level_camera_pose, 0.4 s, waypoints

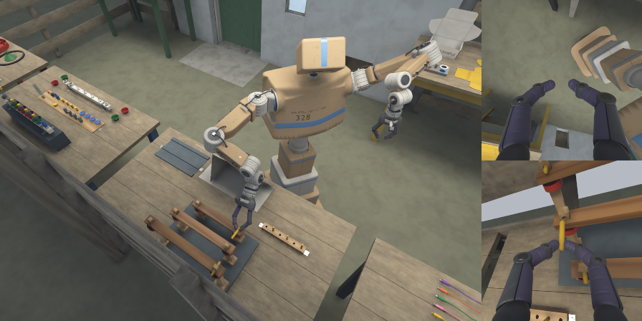R -52 1127 503, -31 56 -76, -78 31 54, 5, tips 0 -11 146, 0 10 146. L 648 996 903, 5 100 -1, -96 5 26, 20, tips 0 19 146, 0 -18 147. Base. Camera 2200, -3 79 61, 100 4 0
R487782376469556424422531554005t500500500i500500500 L662749476505600499404505526020t500500500i500500500 B500500500

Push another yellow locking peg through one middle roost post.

R485785374468555423421530554000t500507497i500489495 L662749476505600499404505526021
